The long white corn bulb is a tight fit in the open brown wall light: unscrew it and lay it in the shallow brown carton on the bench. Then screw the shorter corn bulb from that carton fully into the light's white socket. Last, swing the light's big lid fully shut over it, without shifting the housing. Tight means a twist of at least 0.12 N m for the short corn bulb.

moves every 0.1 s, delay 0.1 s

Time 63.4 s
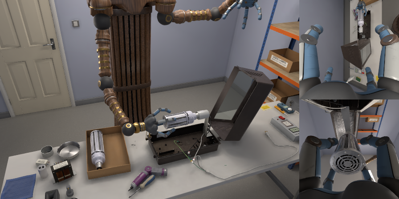C534 R536744547595501532478430568099t500441679i559500679m500560679r440500679e423713613 L650602637468569436418513555195t500610679i610500679m500390679r390500679e637624750

R498499501470500490500t500505499i492500499m500492499r508500499e500499498
R499499502478500493500t500504500i495500500m500496500r504500500
Rt500501500i495500500m500495500r499500500
Rt500502500i498500500m500498500r503500500
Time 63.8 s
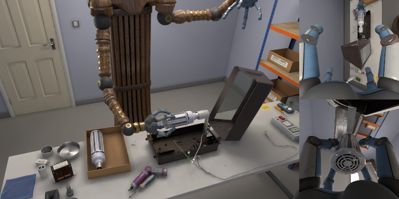C534 R536744547595501532472455585091t500443679i554500678m500554679r444500679e423713614 L650602637468569436418513555195t500610679i610500679m500390679r390500679e637624750

Rt500507499i492500498m500491498r511500498
Rt500512497i486500496m500485496r518500496
Rt500513497i485500496m500485496r518500496
Rm500487496r517500495
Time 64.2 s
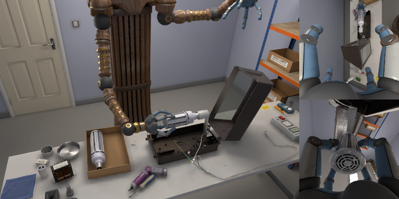C534 R536744547595501531472454585085t500445679i550500678m500549678r446500678e423713614 L650602637468569436418513555195t500610679i610500679m500390679r390500679e637624750

hold
Rr517499495
hold
R498499502503500501500
R498499501519500506500
R499499501536500512500e499494492
R499499501544500515500
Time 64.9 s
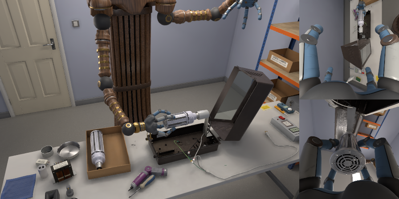C534 R536744547595501531476437574085t500445679i550500678m500549678r446500678e422713613 L650602637468569436418513555195t500610679i610500679m500390679r390500679e637624750

R499500501545500515500
R499500501545500515500e500495493
R499500502546500515500
R499500502546500515500
